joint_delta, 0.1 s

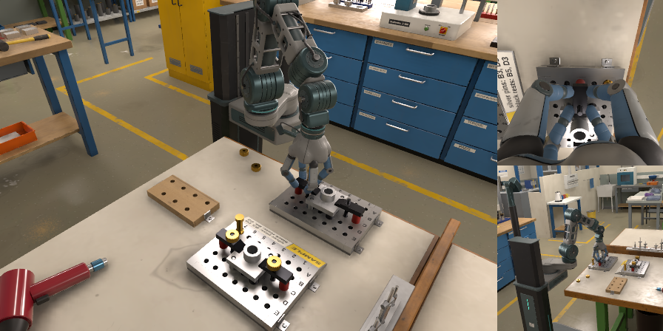R joints 70 -49 7 124 0 48 -74, 401 -268 76, -1 0 -100, 61 79 -1, 35, tips 0 -27 156, 27 0 156, 0 27 156, -27 0 156. Torso joints 582. Base. Camera 838 -917 703, -57 56 -60, 70 72 0

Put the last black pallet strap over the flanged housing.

R499500499499502503499504t500497500i503500500m500503500r497500500 B500500500
